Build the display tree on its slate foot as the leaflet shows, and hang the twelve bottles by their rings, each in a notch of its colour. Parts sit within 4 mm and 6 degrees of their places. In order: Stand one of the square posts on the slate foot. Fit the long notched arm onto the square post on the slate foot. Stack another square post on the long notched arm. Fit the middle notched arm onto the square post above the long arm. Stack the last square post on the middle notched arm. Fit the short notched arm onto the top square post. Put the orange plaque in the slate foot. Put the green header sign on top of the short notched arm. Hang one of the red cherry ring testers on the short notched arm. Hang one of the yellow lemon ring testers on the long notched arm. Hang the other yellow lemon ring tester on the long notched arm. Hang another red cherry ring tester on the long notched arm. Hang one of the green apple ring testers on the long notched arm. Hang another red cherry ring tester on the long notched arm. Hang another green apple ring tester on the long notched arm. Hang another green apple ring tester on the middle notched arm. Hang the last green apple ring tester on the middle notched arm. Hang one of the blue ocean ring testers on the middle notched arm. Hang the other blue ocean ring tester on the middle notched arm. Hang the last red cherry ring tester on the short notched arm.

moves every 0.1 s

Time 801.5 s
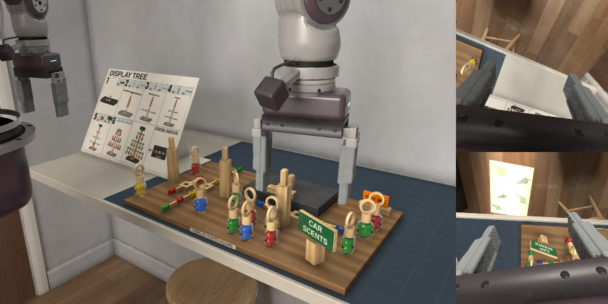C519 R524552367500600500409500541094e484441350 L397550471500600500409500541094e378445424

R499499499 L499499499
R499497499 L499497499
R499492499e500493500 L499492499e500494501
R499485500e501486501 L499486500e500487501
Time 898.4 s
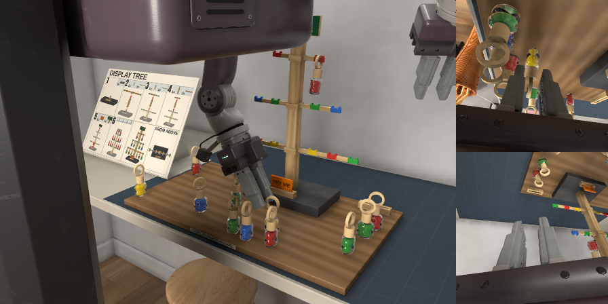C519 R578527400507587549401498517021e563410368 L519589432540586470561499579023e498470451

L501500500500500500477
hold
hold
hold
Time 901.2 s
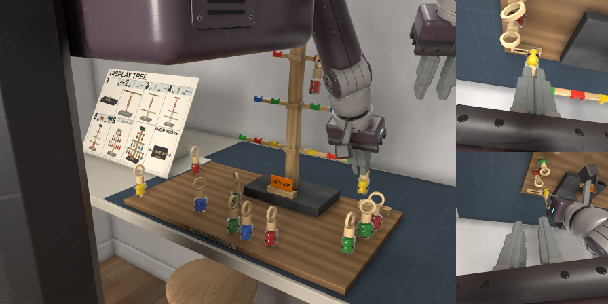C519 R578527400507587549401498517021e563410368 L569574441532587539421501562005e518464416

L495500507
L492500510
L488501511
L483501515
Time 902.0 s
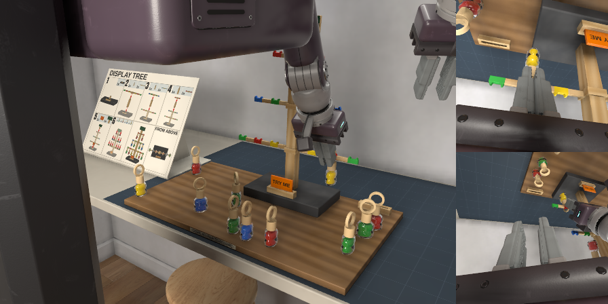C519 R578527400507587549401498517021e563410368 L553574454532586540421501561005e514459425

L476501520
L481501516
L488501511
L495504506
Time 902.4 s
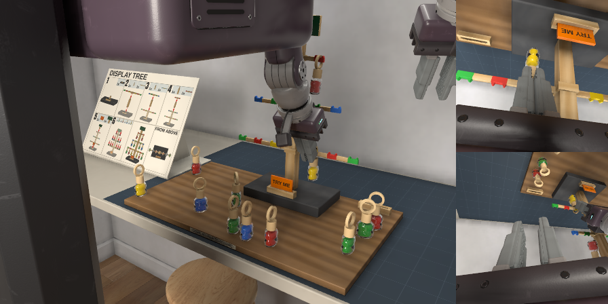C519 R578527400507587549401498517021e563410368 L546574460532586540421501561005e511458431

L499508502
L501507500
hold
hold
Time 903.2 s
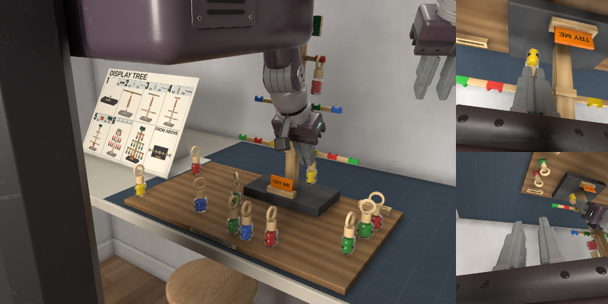C519 R578527400507587549401498517021e563410368 L546576460532586540421501561005e511460432

hold
hold
hold
hold
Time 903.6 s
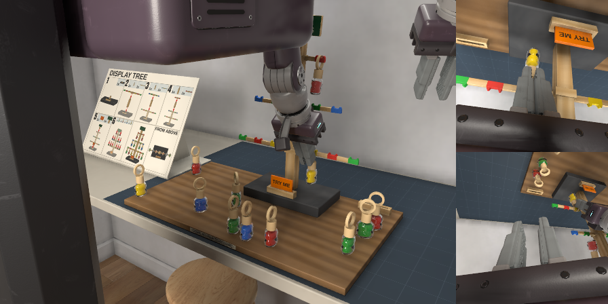C519 R578527400507587549401498517021e563410368 L546576460532586540421501561005e511460432

L502500500500500500519
hold
hold
hold
L500500498
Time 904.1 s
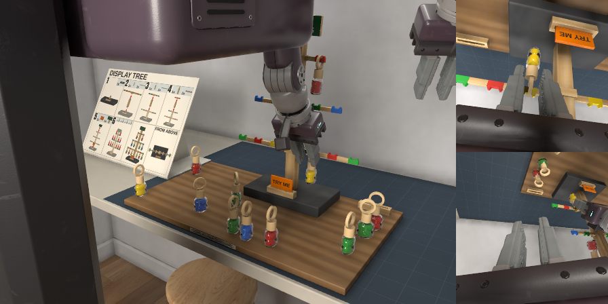C519 R578527400507587549401498517021e563410368 L546576460532586540421501561024e511460432

L495498493
L488495488
L480493486
L471495491
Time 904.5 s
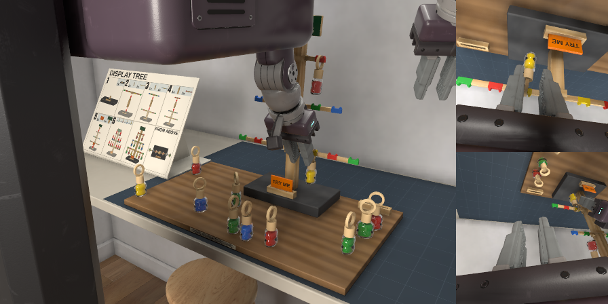C519 R578527400507587549401498517021e563410368 L540574455532586540421501561024e510456429

L460498503500501501500
L451501515
L445503521
L441504523500501500500
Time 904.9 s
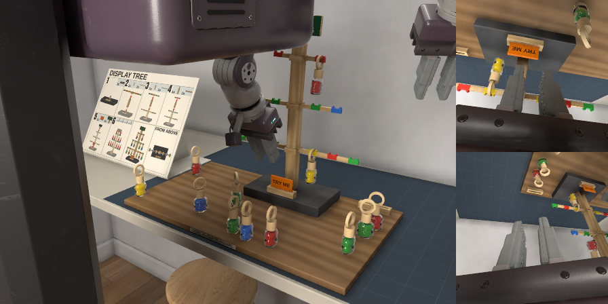C519 R578527400507587549401498517021e563410368 L520573460532586539422501562024e503455437

L440503523
L439503522
L439503521501500501500
L439504520
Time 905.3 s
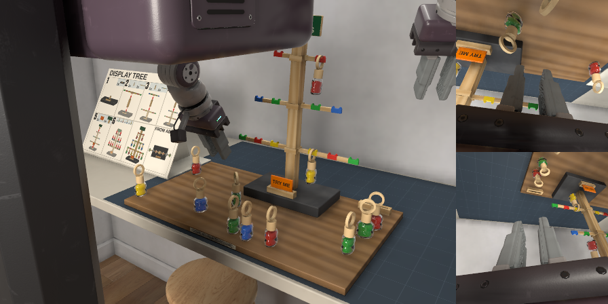C519 R578527400507587549401498517021e563410368 L493574469533586539423501563024e487458457

L439504517500500501500e432511554
L438504513500501501500
L437504507
L438505501
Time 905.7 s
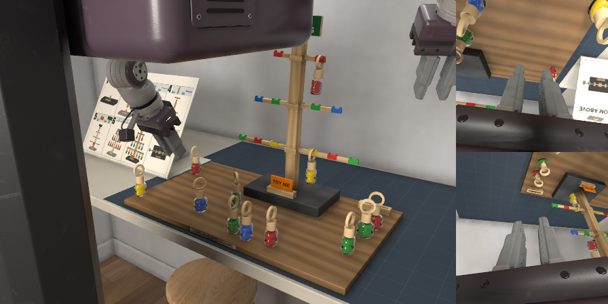C519 R578527400507587549401498517021e563410368 L466576475533586538424500565024e454462477

L442505497
L451504496500500501500
L466503496
L481502498
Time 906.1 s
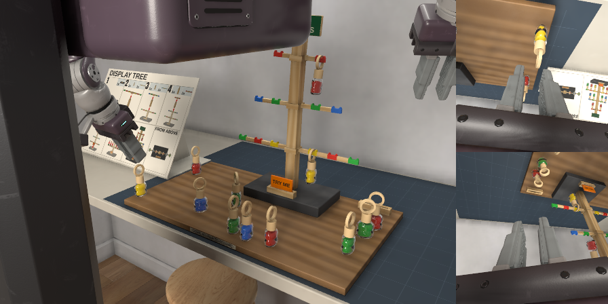C519 R577527400507587549401498517021e563410368 L445578473533586539424500565024e419464476

L493501500
hold
hold
L501500501
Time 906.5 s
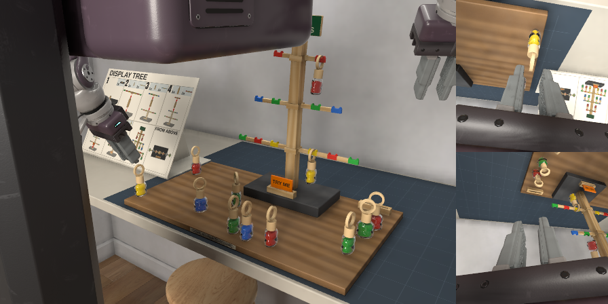C519 R578527400507587549401498517021e563410368 L443578473532586538424500565024e416464475

hold
hold
L502504499
L502509499
L501517499
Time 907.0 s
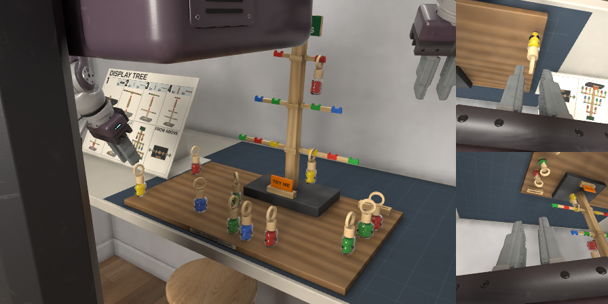C519 R578527400507587549401498517021e563410368 L443580473532586538424500565024e416466475

L501523499
L501521499
L501515499
L501508500
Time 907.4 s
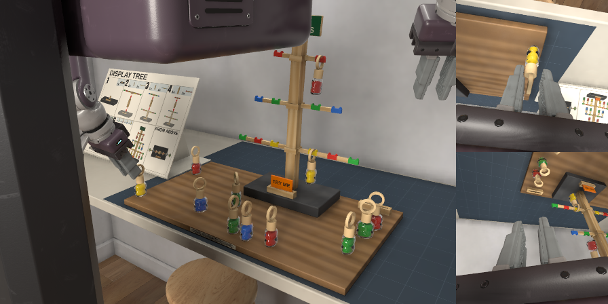C519 R578527400507587549401498517021e563410368 L443588473533586538424500565024e416474474

hold
hold
L502500500500499500477
hold
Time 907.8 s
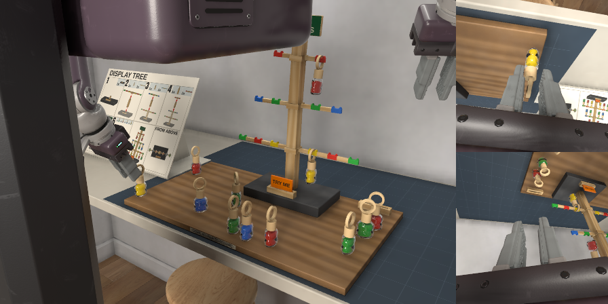C519 R578527400507587549401498517021e563410368 L443589473532586539424500565013e416475474

hold
hold
L501499500
L502493500
L503486501
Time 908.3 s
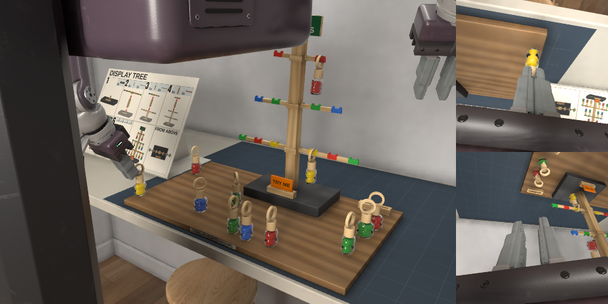C519 R578527400507587549401498517021e563410368 L443588473532586539423500564005e416474474

L510484503
L519485506
L534488512500499500500
L548491517
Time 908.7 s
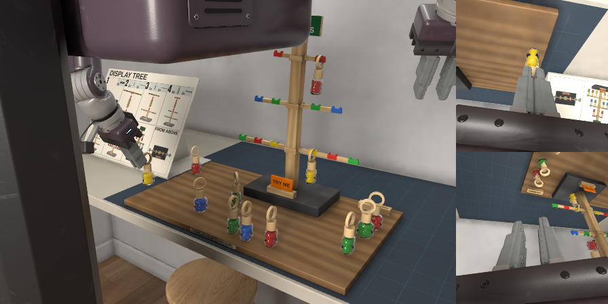C519 R578527400507587549401499517021e563410368 L450582476532587539423500564005e429467478

L558491521
L562490521
L564490521500499500500
L563490521
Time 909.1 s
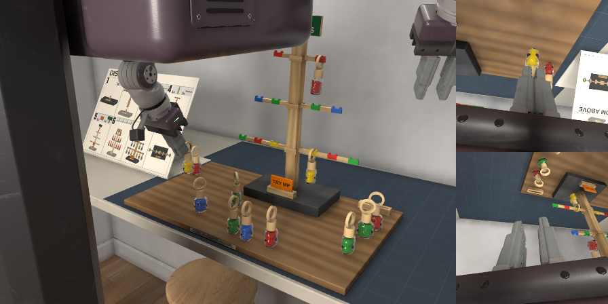C519 R578527400507587549401499517021e563410368 L475578485531587539422499562005e464460475

L560490520500499499500
L556491519
L543493515
L527496510
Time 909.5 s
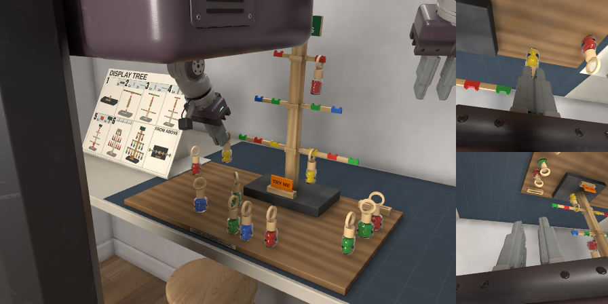C519 R578527400507587549401498517021e563410368 L498574492531587540421500561005e481455469

L514498505
hold
hold
hold
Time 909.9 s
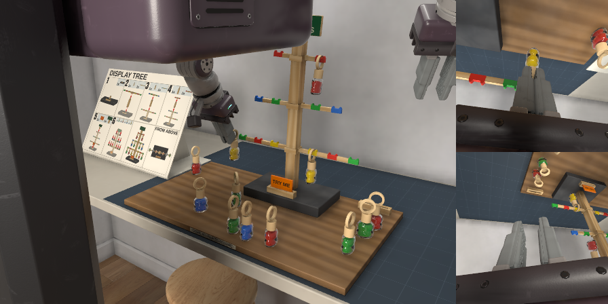C519 R578527400507587549401498517021e563410368 L501573493531586539421500562005e483455468

L505500497
L510500494
L513501492500501501500
L515501490
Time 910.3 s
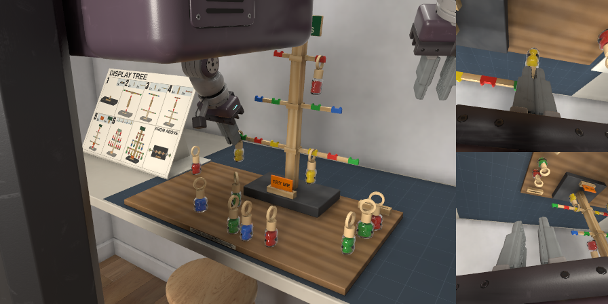C519 R578527400507587549401498517021e563410368 L505574491531587539422500562005e485455465

L519501486
L524501482
L527501480500500500500
L527500480
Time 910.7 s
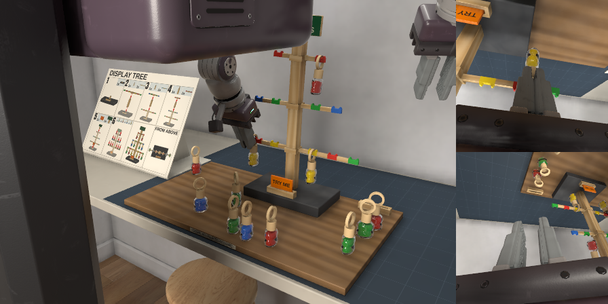C519 R578527400507587549401498517021e563410368 L515574483531587539422499562005e493455458

L527500481
L526500482
L521501485
L514502489
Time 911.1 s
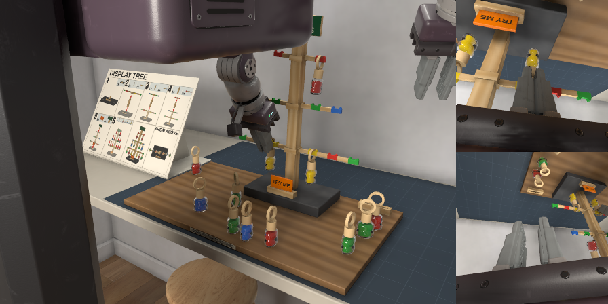C519 R578527400507587549401498517021e563410368 L524574475531587539422500562005e500455449

L509505495
L504507499
L501506501
hold
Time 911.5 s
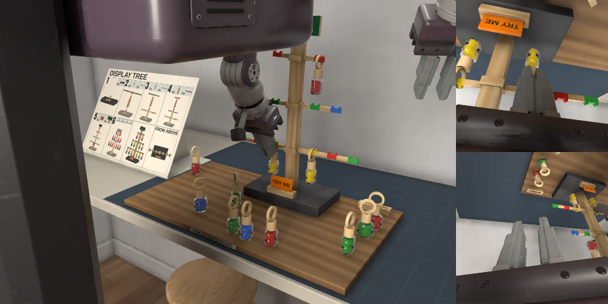C519 R578527400507587549401498517021e563410368 L525576475531586539422500562005e501458448

hold
hold
hold
hold
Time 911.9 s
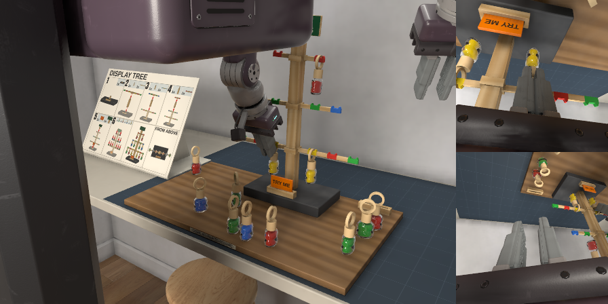C519 R578527400507587549401498517021e563410368 L525576475531586539422500562005e501458448

hold
hold
hold
hold
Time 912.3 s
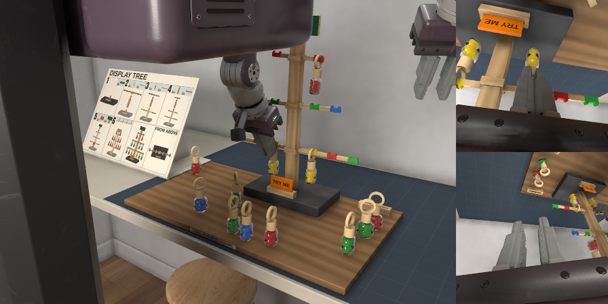C519 R578527400507587549401498517021e563410368 L525576475531586539422500562005e501458448

hold
hold
hold
L502501500500500500519
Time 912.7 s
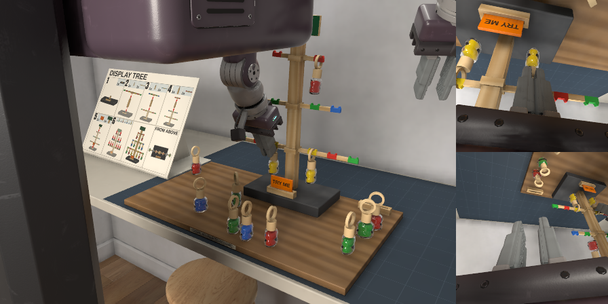C519 R578527400507587549401498517021e563410368 L525576475531586539422500562005e501458448

hold
hold
hold
hold
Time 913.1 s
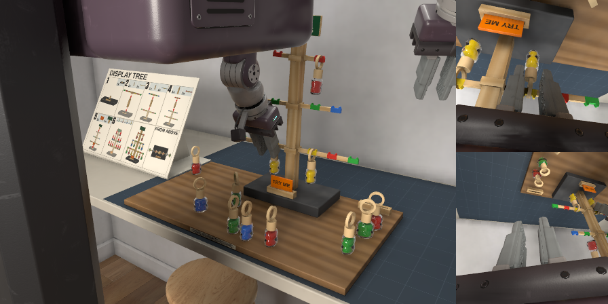C519 R578527400507587549401498517021e563410368 L525576475531586539422500562024e501458448

L499497498
L496493494
L491490493
L486489494500501500500
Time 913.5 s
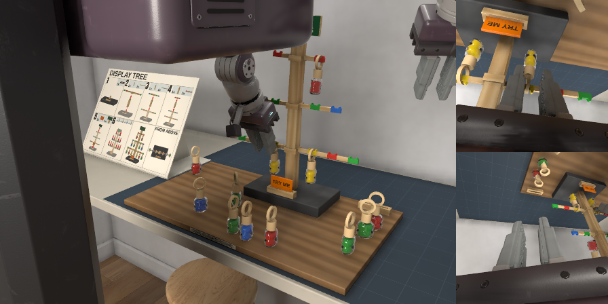C519 R578527400507587549401498517021e563410368 L522573472531586539422500562024e501455447

L478494501
L472500512500501500500
L464504523500502500500
L457507529500502501500
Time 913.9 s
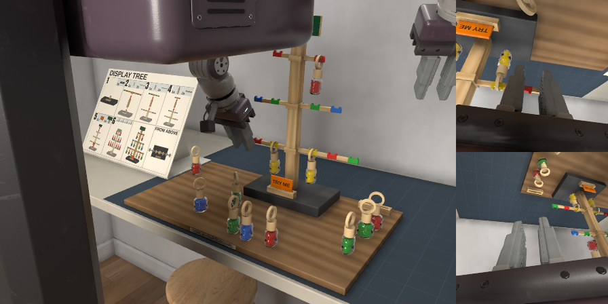C519 R578527400507587549401498517021e563410368 L508572479533586538424500565024e493453455

L454508531500502501500
L453507531500502500500
L453507531500502500500
L453507530
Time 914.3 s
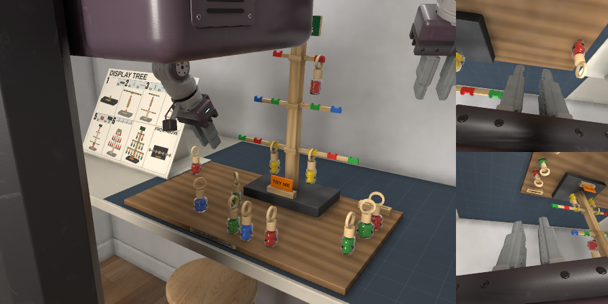C519 R578527400507587549401498517021e563410368 L487576492534587537426501567024e473456472

L456507529500501501500
L461506527500501501500
L471504520501501501500
L482503513
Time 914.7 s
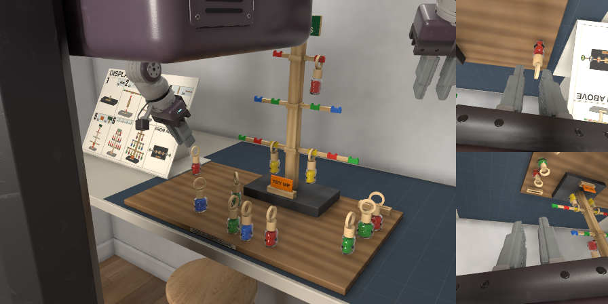C519 R578527400507587549401498517021e563410368 L472578502534586537427500569024e454459481

L492502507500500500500
L498500503
hold
hold
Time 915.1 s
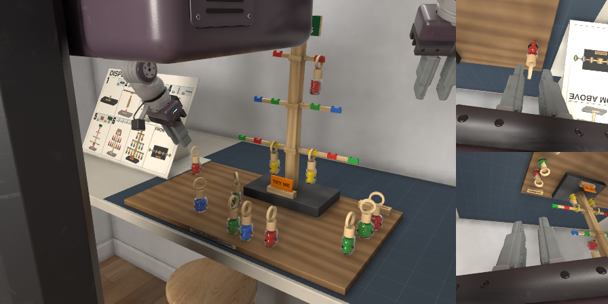C519 R578527400507587549401498517021e563410368 L470578503535586537427500569024e451459482

L503505502500500501500
L505512505500501501500
L508519507
L510522509
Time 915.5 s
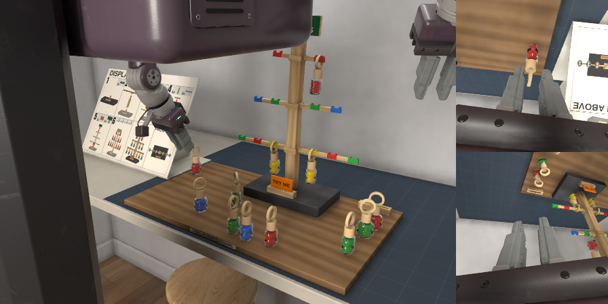C519 R578527400507587549401498517021e563410368 L472584506534587536428500569024e452464483

L509519508
L507514505
L504507503
hold
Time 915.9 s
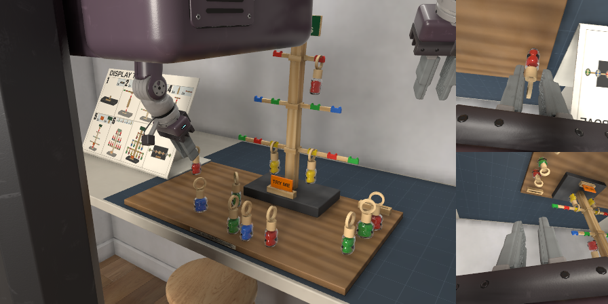C519 R578527400507587549401498517021e563410368 L474589508534587536428500569024e454470483

hold
hold
L501500500500500500477
hold
hold
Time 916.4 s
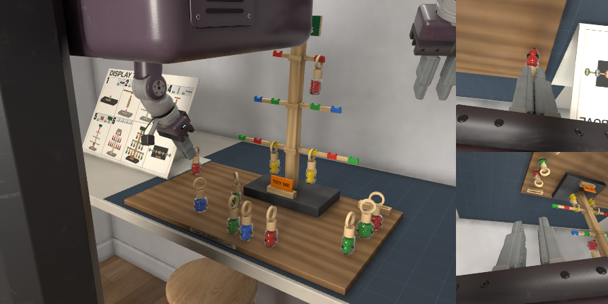C519 R578527400507587549401498517021e563410368 L474589508534587536428500569005e454470483

hold
L502499500
L502493500
L503486500500499500500
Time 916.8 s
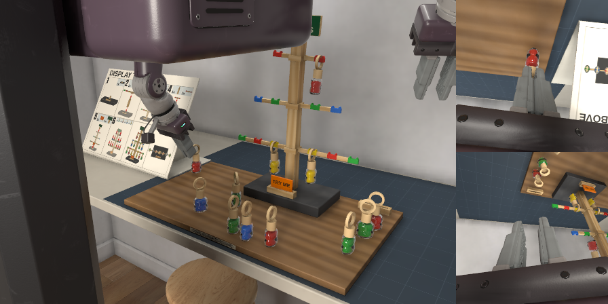C519 R578527400507587549401498517021e563410368 L474587508534587536428500569005e454469483

L509483496500498500500
L518483491500498500500
L532483484500497500500
L543485477500496500500
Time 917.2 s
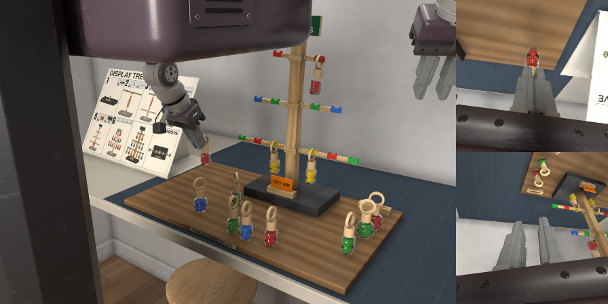C519 R578527400507587549401499517021e563410368 L484579503533587538425500566005e462461479

L547485475500496500500
L544487476500496500500
L533490483500497500500
L521494490
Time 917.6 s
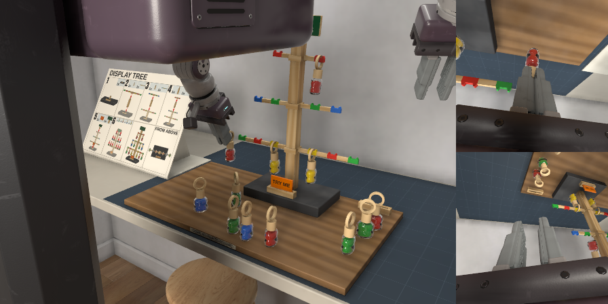C519 R578527400507587549401498517021e563410368 L500574494530587540421499561005e480456469

L510498496
hold
L502500500
hold
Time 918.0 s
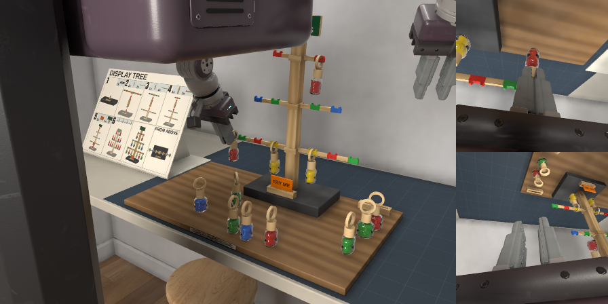C519 R578527400507587549401498517021e563410368 L501574493531587540421500562005e482455467

L502500500
hold
L503500499
L506501498
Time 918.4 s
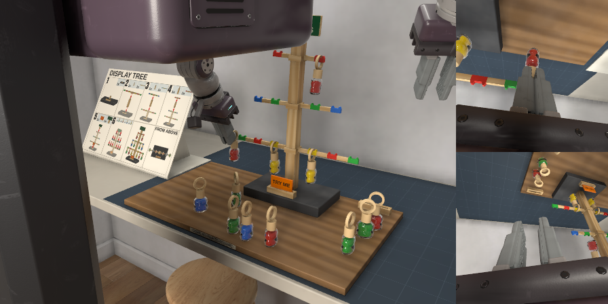C519 R578527400507587549401498517021e563410368 L502574493531587540421500562005e483455467

L509501495
L512500493
L514500490
L517500488
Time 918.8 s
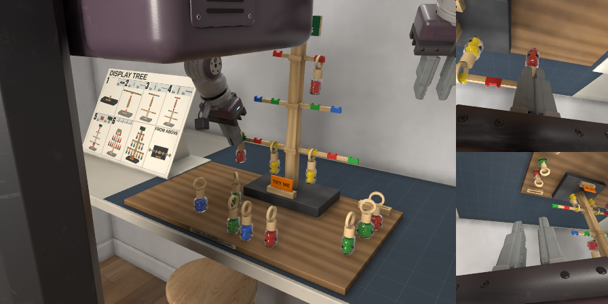C519 R578527400507587549401498517021e563410368 L506574489530587540421500561005e486455464

L520501485
L522501484
L520501486
L515500490
